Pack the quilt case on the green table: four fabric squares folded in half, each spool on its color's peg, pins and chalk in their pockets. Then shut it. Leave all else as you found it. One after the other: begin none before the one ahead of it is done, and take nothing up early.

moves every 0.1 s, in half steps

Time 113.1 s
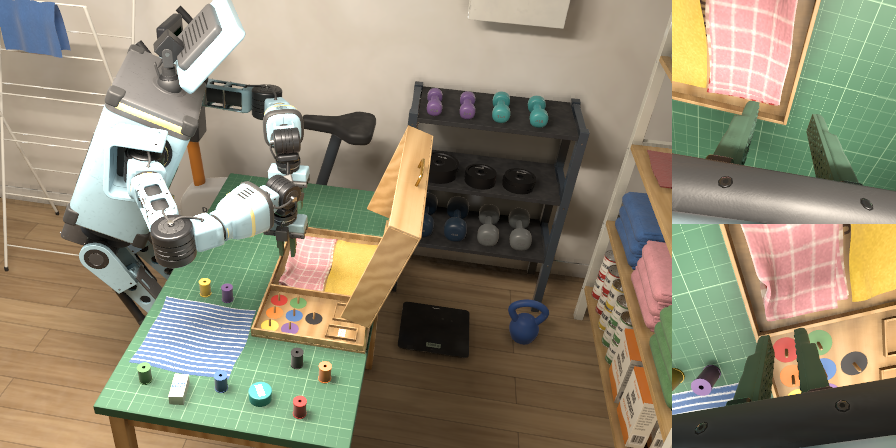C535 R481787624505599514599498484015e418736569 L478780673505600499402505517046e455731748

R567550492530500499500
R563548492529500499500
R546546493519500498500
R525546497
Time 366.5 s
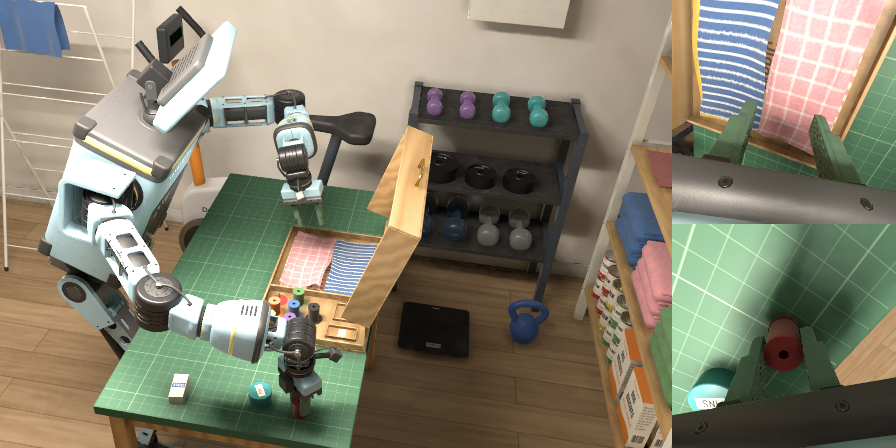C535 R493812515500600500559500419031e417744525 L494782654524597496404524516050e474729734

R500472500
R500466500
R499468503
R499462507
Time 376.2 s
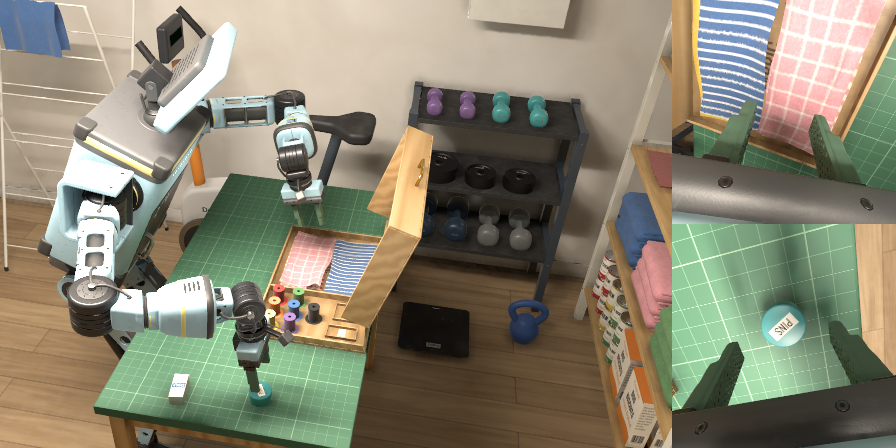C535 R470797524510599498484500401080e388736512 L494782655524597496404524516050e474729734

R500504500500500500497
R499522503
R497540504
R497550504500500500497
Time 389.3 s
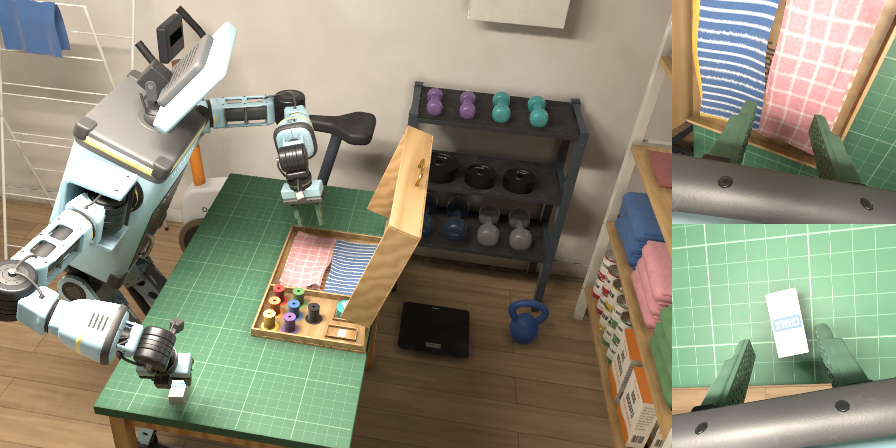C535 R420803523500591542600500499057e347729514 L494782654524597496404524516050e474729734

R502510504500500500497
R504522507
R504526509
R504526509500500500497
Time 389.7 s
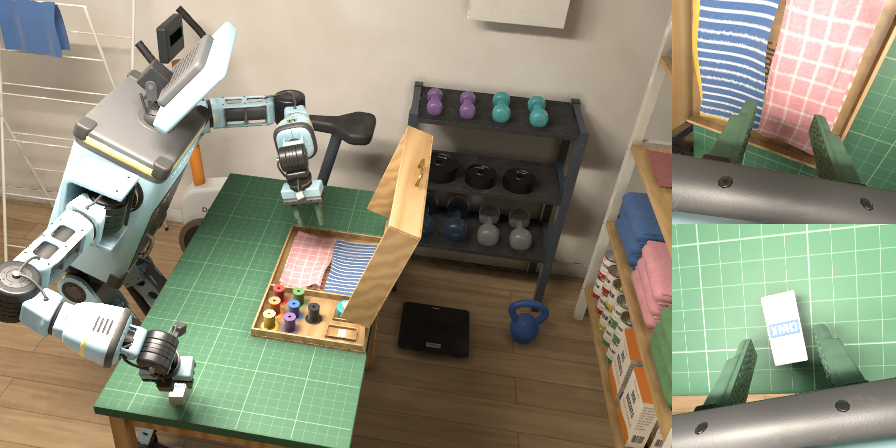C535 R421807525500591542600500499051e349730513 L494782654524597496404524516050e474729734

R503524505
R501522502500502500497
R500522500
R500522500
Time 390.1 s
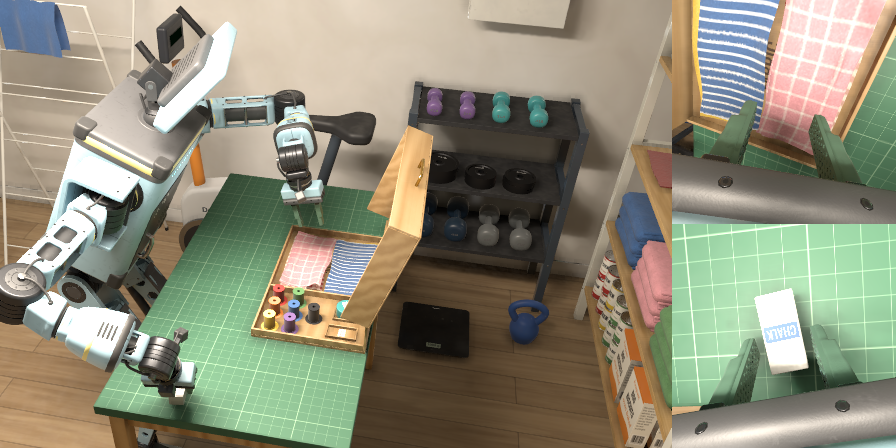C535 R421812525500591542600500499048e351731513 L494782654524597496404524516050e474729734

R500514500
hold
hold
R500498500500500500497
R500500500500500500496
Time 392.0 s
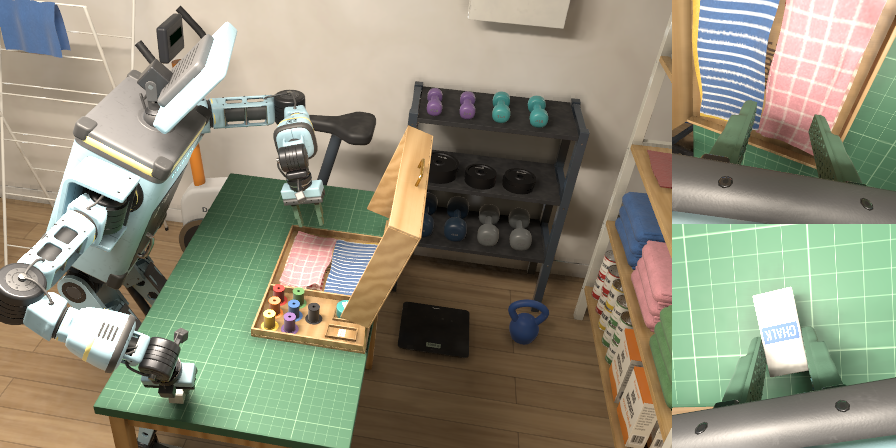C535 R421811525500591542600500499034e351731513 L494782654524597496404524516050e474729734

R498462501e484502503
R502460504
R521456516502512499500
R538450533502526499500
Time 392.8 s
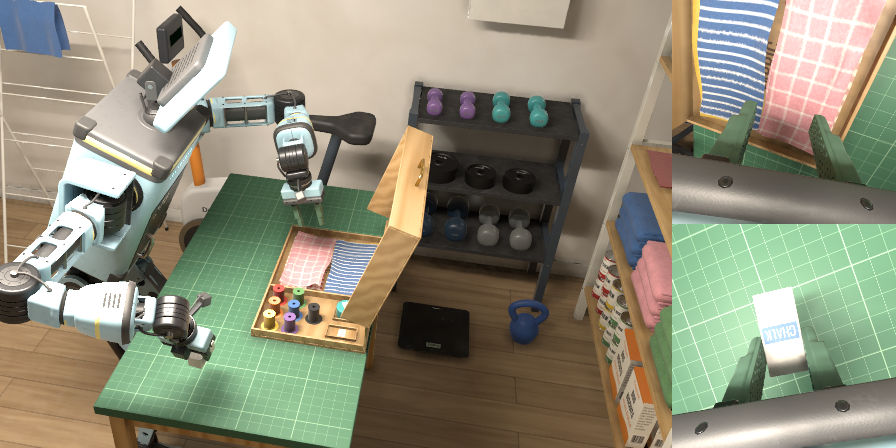C535 R434793536513591540596499471034e350730513 L494782654524597496404524516050e474729734

R546498544501532502500
R546498544501532502500
R544498545502532499500
R543498543502532499500
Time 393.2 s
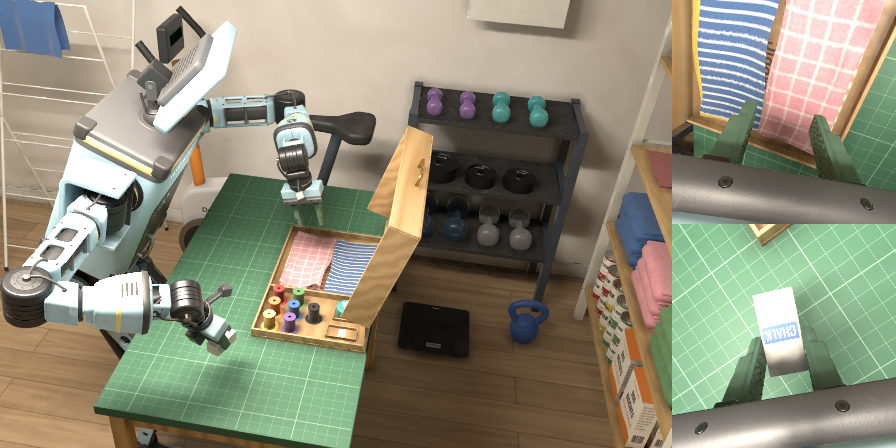C535 R444793545522591536586500449034e356731511 L494782654524597496404524516050e474729734

R543498543500532500500
R544498545500534500500
R543498543502534499500
R543498542502532499500
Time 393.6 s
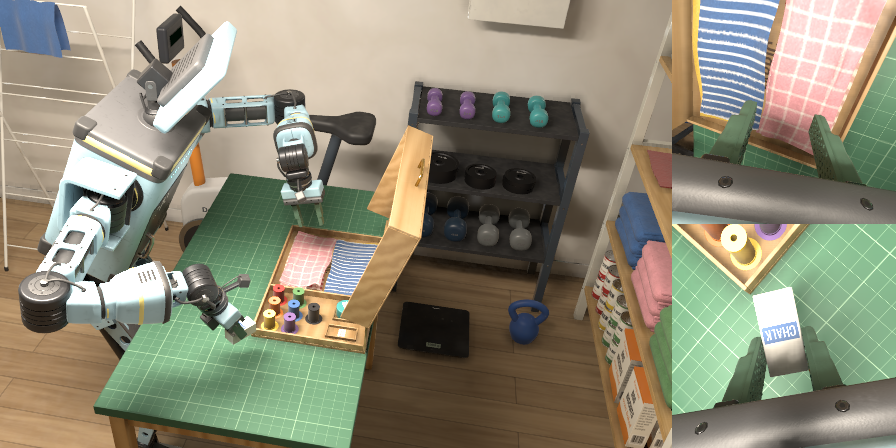C535 R455793556531591529568500427034e365733510 L494782654524597496404524516050e474729734

R543498542500532500500
R543498543501532502500
R543496543503532501500
R544498541502534499500e569506509
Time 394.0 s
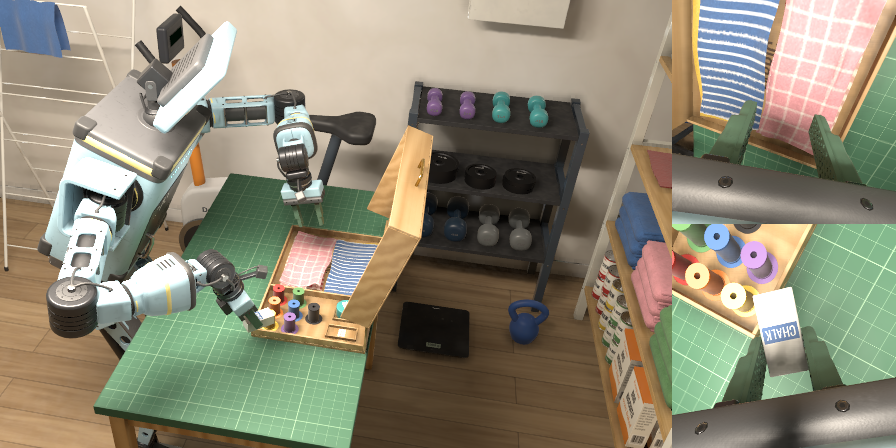C535 R465792566537591521548500412034e378736511 L494782654524597496404524516050e474729734

R545500534500532500500
R547500528500532500500
R549504527501532502500
R549504527500532500500
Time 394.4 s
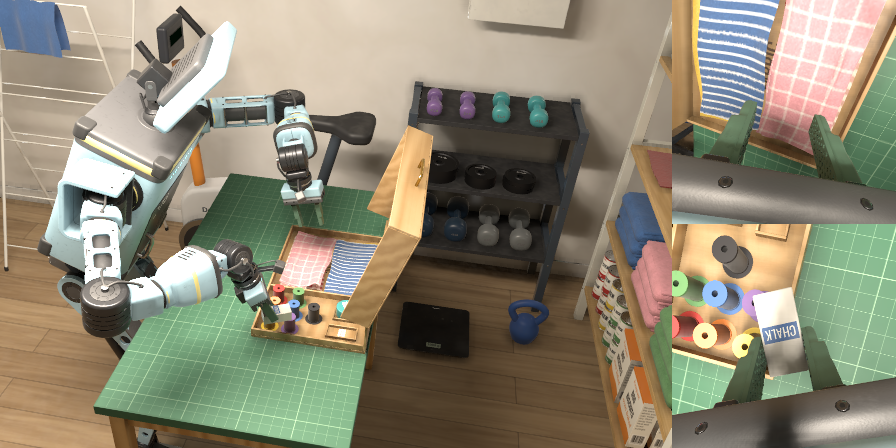C535 R475792572541591511525500403034e394738513 L494782654524597496404524516050e474729734

R548504526500532500500
R548502526500532500500
R548502526500532500500
R549502527502534499500
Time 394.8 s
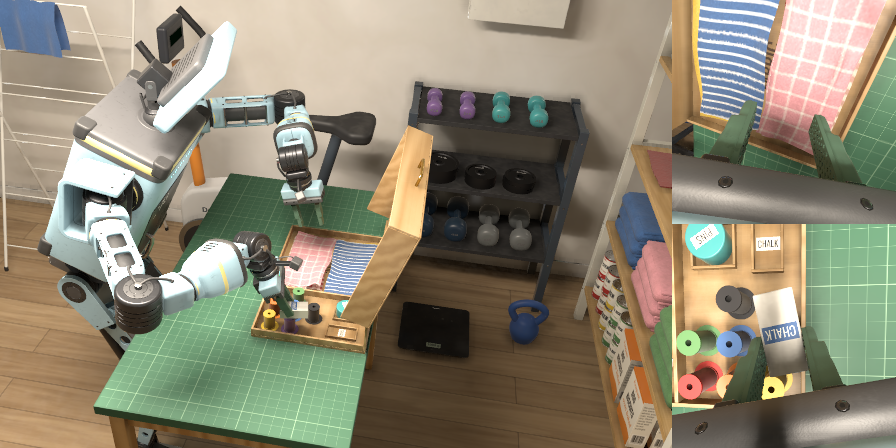C535 R486793578542591500501500400034e409741519 L494782654524597496404524516050e474729734

R549502527502532499500e566500539
R547504524500530500500e561500539
R548506512500518500500
R549512501500506500500
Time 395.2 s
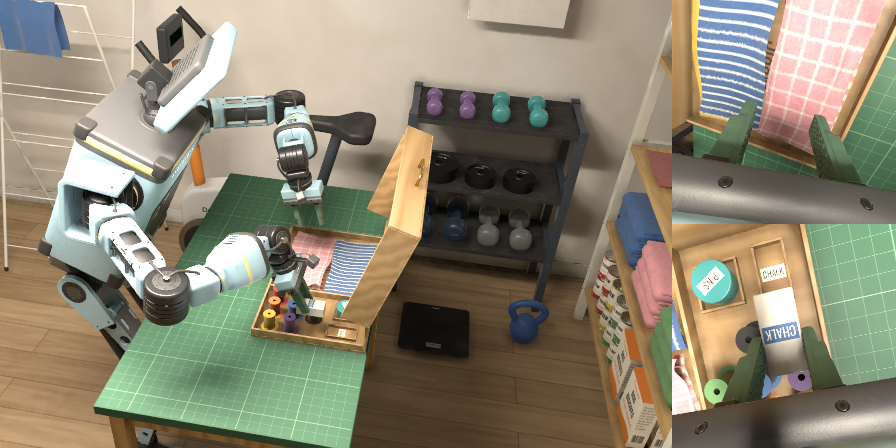C535 R497794582542591493483500401034e421742527 L494782655524597496404524516050e474729734

R550512493
R550514493
R551512495
R547514497
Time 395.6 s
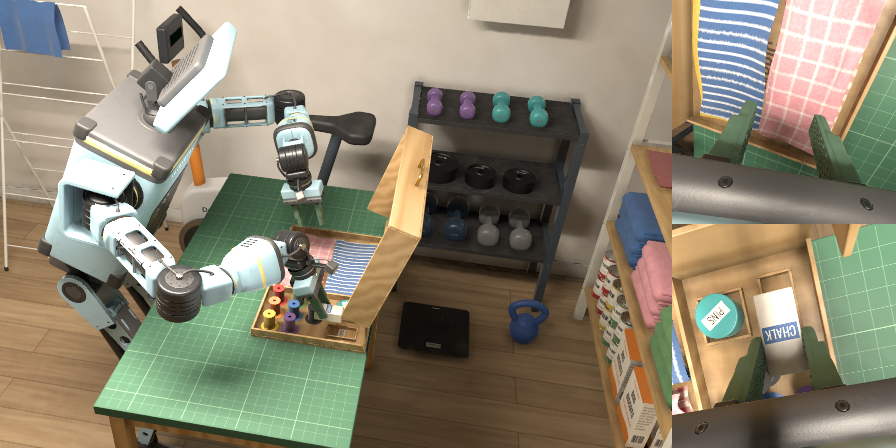C535 R508797580541591493483500401034e427743532 L494782654524597496404524516050e474729734

R538516495
R529520495
R524522495
R521520497e510502511
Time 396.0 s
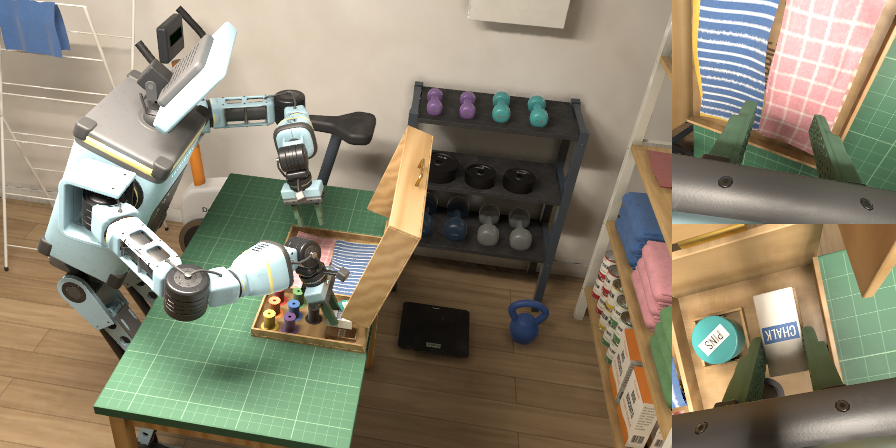C535 R514802579541591493483500401034e430746536 L494782654524597496404524516050e474729734

R513512498
hold
hold
hold
R500510500
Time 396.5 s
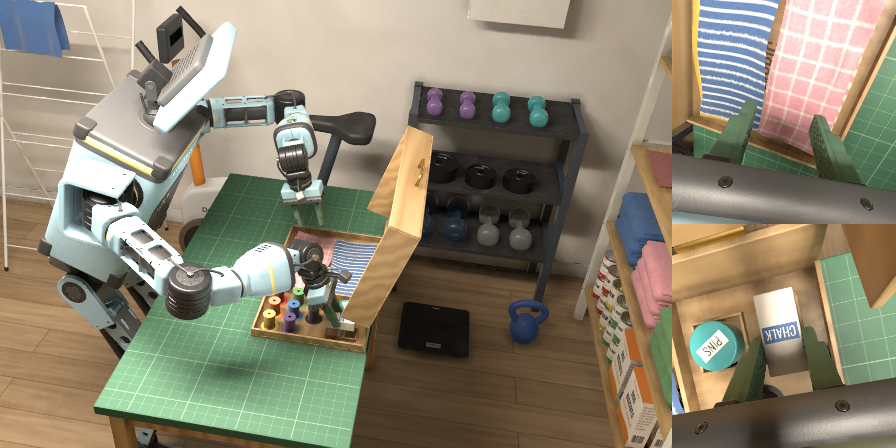C535 R515803579542591493483500401034e431745536 L494782654524597496404524516050e474729734

R500520500
R500524500
R500520500
R498512501
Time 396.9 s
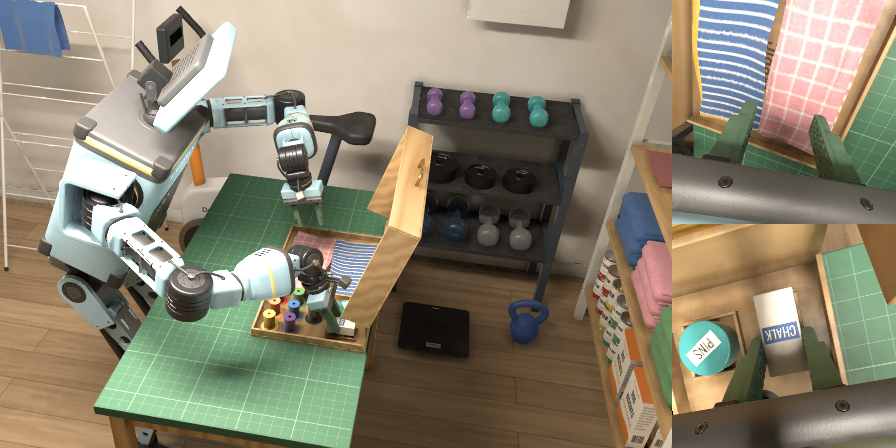C535 R515807579542591493483500401034e431748537 L494782654524597496404524516050e474729734

hold
R500500500
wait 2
R500504500
R500508500
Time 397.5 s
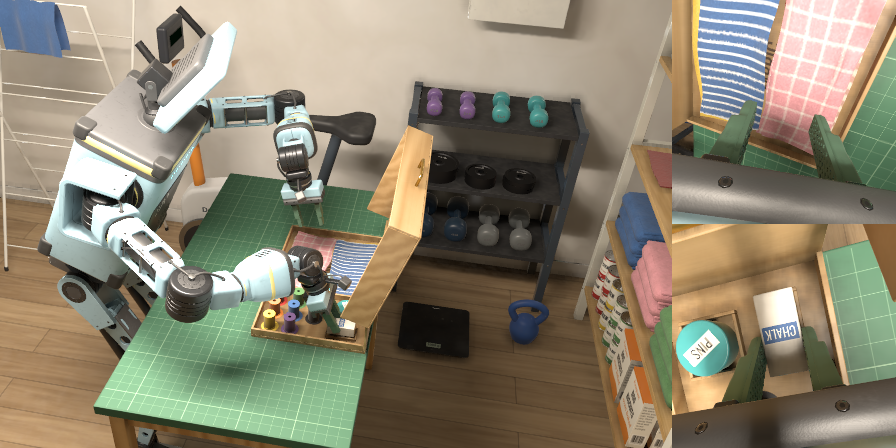C535 R515808579542591493483500401034e431748537 L494782654524597496404524516050e474729734

R500510500
R500510500
R500510500
R500508500
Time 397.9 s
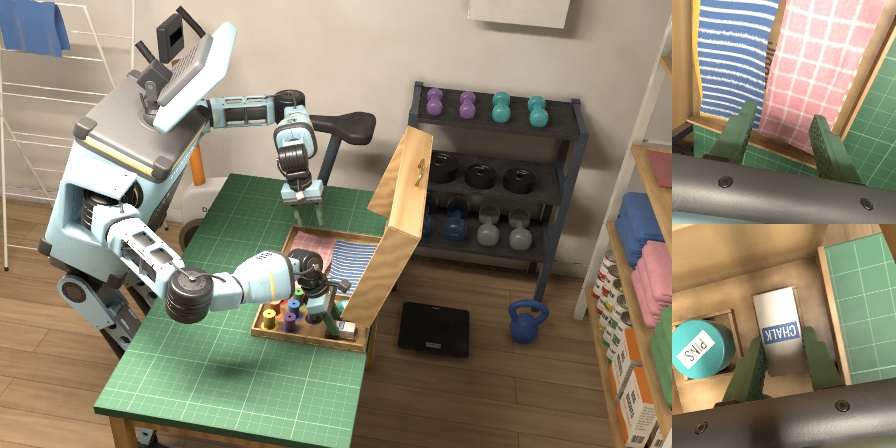C535 R515810579542591493483500401034e431749537 L494782654524597496404524516050e474729734

R500506500
hold
R500502500
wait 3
R500502500500500500511
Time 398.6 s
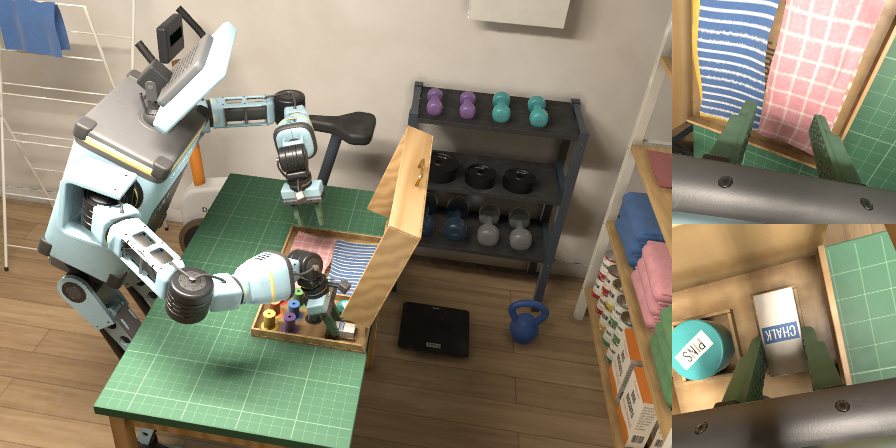C535 R515811579542591493483500401034e431750537 L494782654524597496404524516050e474729734

hold
hold
hold
R500498500
R496484502
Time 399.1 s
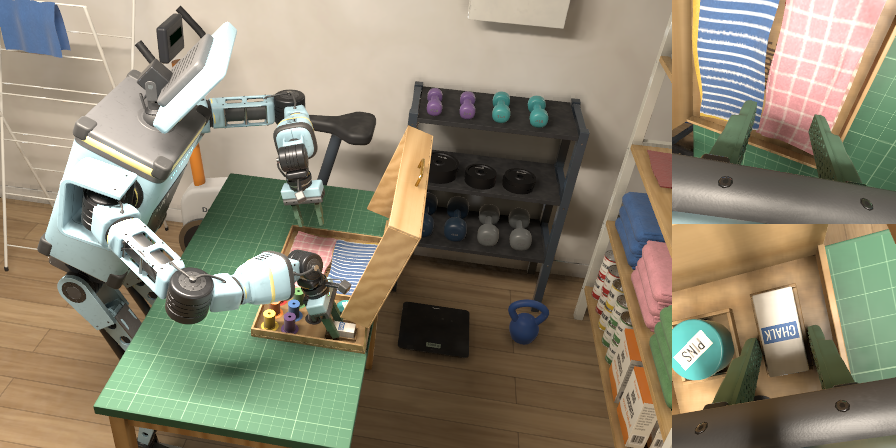C535 R515811579542591493483500401045e431750537 L494782654524597496404524516050e474729734

R492468502
R491462500
R487462500
R473458504501500502500e490474485
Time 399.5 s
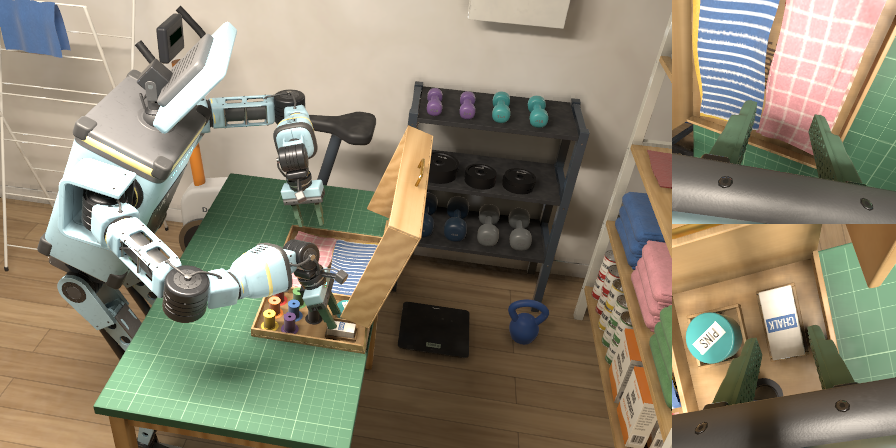C535 R512802580542591493483500401045e429747535 L494782654524597496404524516050e474729734

R459450507502500504504
R453448508501500506500
R451448508
R451448508500498504500
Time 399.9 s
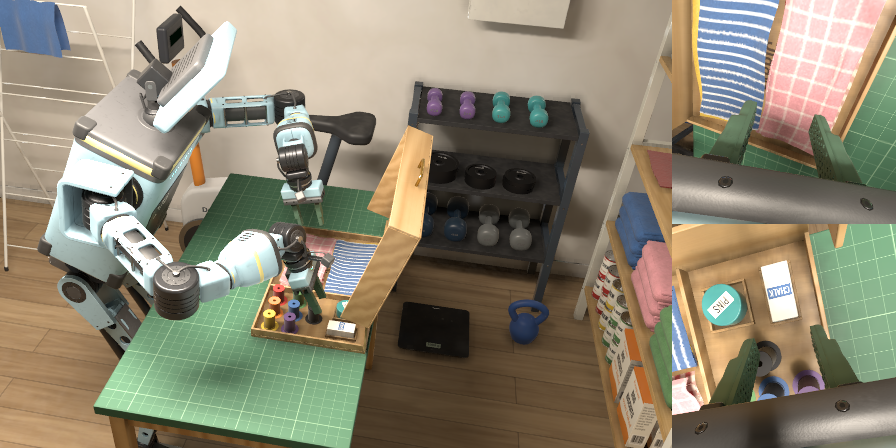C535 R503792581539592493483500401049e426741531 L494782654524597496404524516050e474729734

R450448507501496506503
R444450503498488510500
R437454498495478512500
R434454497493474512500e471468476
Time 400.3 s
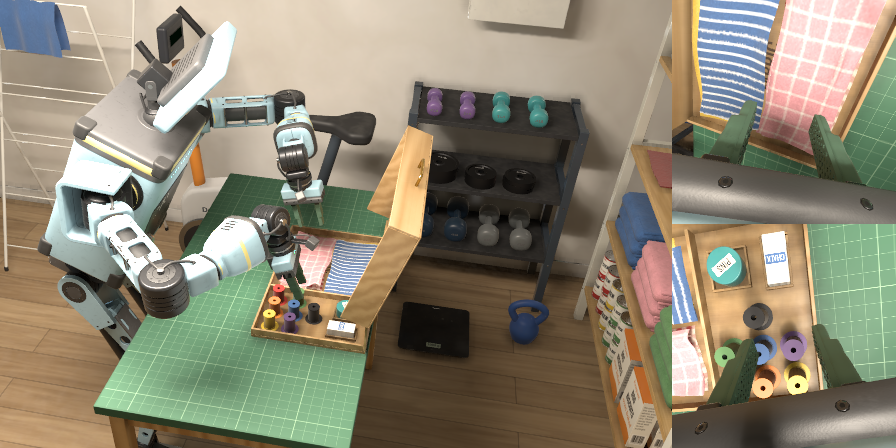C535 R489780582533594495495497400052e421736526 L494782654524597496404524516050e474729734

R434454497493474512503
R434452497494472514500
R433454495494472514500
R435454494493472512500
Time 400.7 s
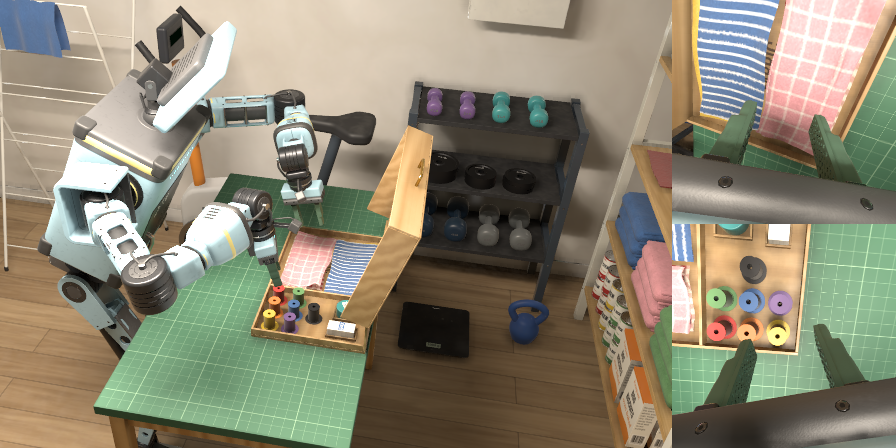C535 R474769581525597496516492402055e415730522 L494782654524597496404524516050e474729734

R440458496493474512500
R463474498497484508500
R488492499
hold
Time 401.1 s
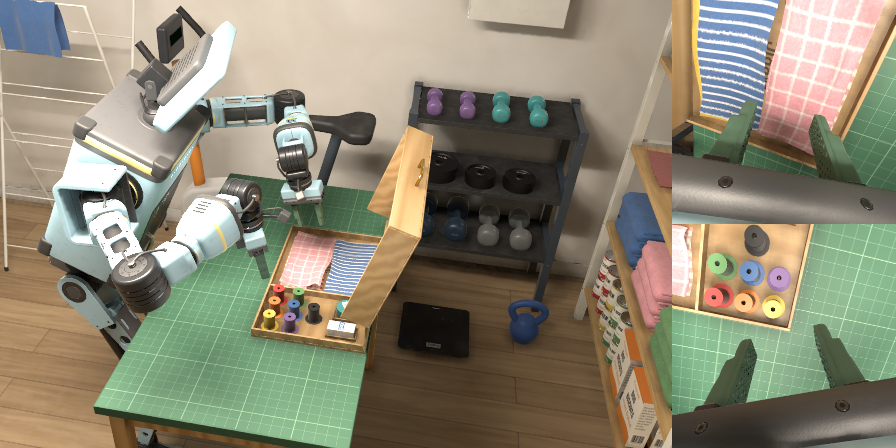C535 R467765580521598497526491404055e411727521 L494782654524597496404524516050e474729734

hold
hold
hold
R489506477498500501503 L506466490498500492496
R478510451 L511430481497500484492
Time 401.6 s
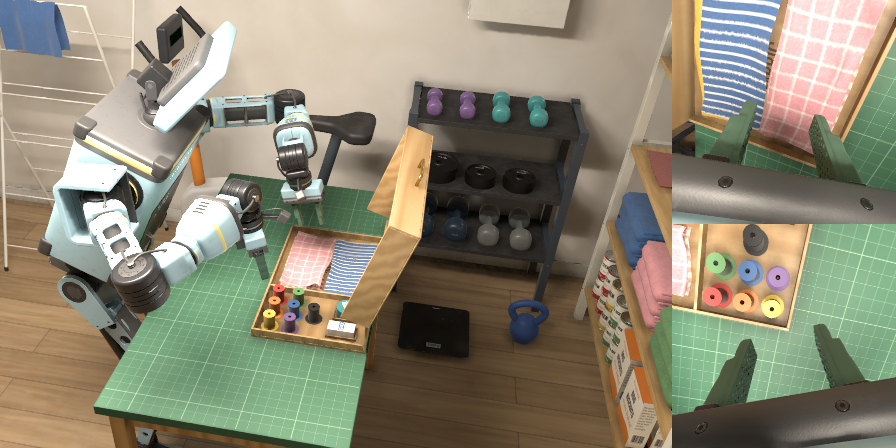C535 R467765579520598496526491404058e410727520 L495779654526596496405526515046e474727733

R472510438 L511416477497500479500
R470512439 L514418478498500479496
R474512442 L515420480497500479500
R476510443 L515418480497500479496
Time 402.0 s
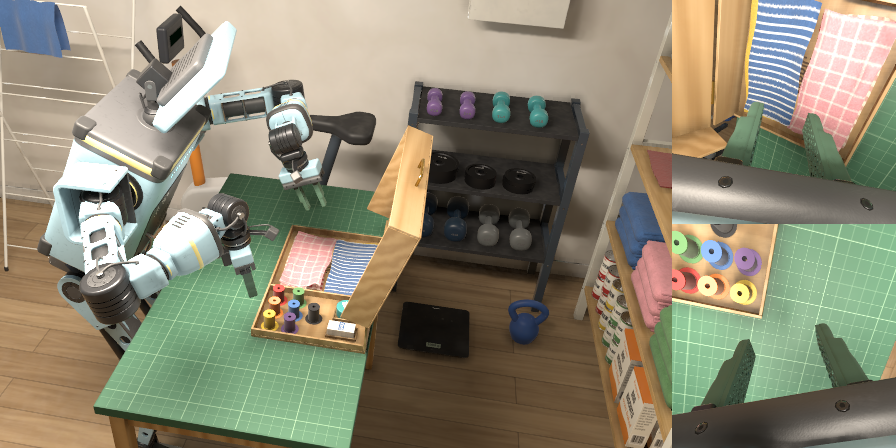C535 R461768565520598496526491404058e395730514 L497761649541591493410541515038e473718730

R475510443500500500503 L515420480497500479500
R472512442 L516418479497500479500
R471512441 L525412479496500478500
R473512440 L533408477497500475496
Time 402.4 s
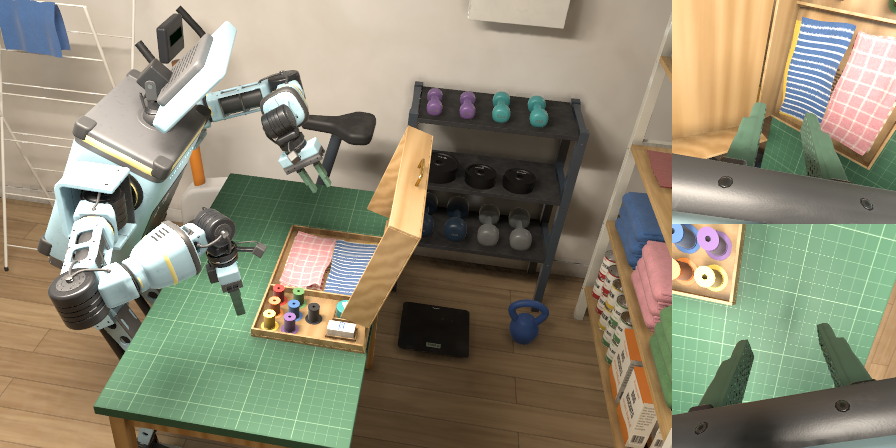C535 R454770552520598497527491404061e381731511 L502742644555583491418556513034e472709726

R474510442 L538406477497500475500
R474510442 L540406476496500473500e483450479
R475510443 L538406477496500473500e482454482
R474512442 L538404477496500473496
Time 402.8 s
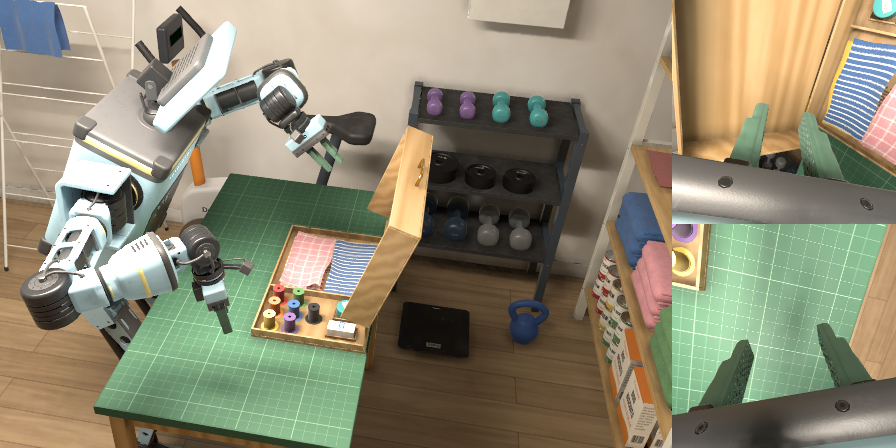C535 R449772540520598497527492404061e367731510 L510721639570570489431571512030e468699721

R474512442499502498500 L537404475494500474500
R476510445 L540408476495500476500
R485506465 L554430478498500481500
L571454477499500489500
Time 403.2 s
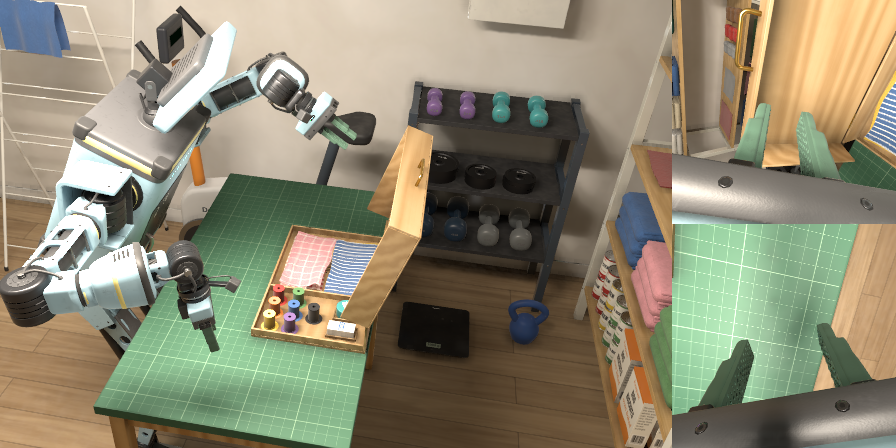C535 R444775529521598497526491404061e358730511 L520702634581557487444582509026e465693715

L580466477499500494500
L573470480499500494497
L543482488
L513494496
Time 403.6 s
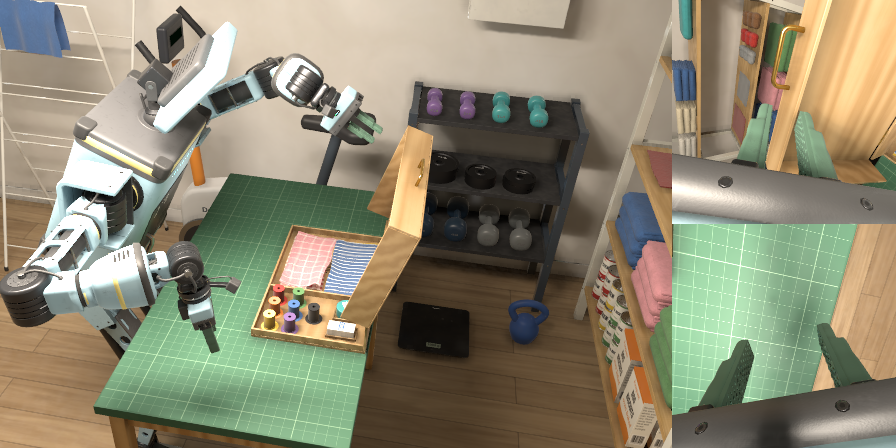C535 R444775529521598497526491404061e358730511 L534696629583554487447584509023e465693706

L500500500499502498500
hold
R500500500
hold
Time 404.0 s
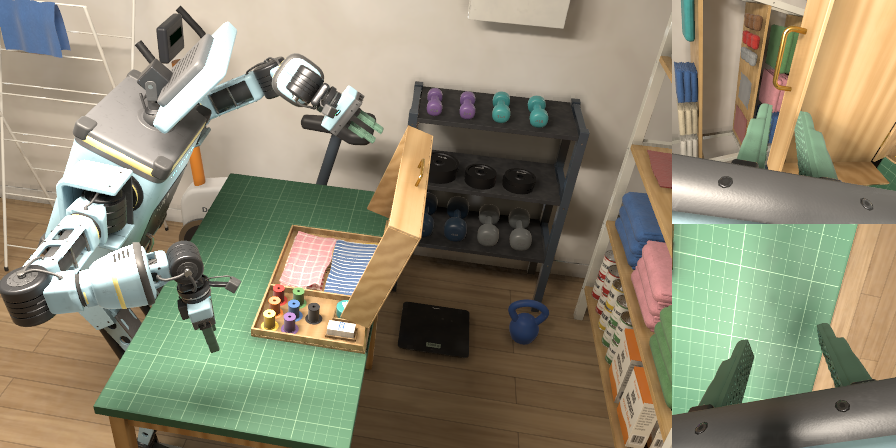C535 R444775529521598497526491404061e358730511 L534696629584553486448585509023e465693706

L499500498
hold
hold
L518508496498500496500
L533518491499500494500
